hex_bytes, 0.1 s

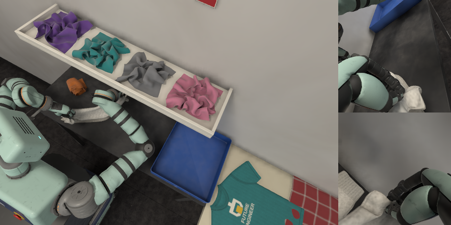R -159 852 522, 8 98 16, 45 -17 88, 0, tips 11 38 102, 19 46 105, 3 48 105. L -395 850 379, 0 100 0, -99 0 -10, 0, tips 12 -41 101, 17 -45 105, 4 -45 104. Base. Camera 1776, 10 89 45, 99 -12 0

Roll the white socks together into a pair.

7FD7F18448297FE800FFF80080080080080080080080080080580384C7E87FB7FFFFD800800800800800800800800800800800800
